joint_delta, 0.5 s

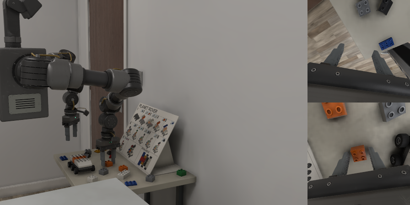R joints 84 5 -121 96 -59 -9 84, 444 -66 18, 0 0 -100, -99 -12 0, 48. L joints 96 28 -126 130 -60 -17 -42, 368 219 92, 0 0 -100, -74 -67 0, 71. Torso joints 794. Base. Camera -253 -1456 571, 56 81 -16, 82 -57 1

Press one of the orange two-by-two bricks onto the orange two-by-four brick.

R505499503511493498513472 B500500500
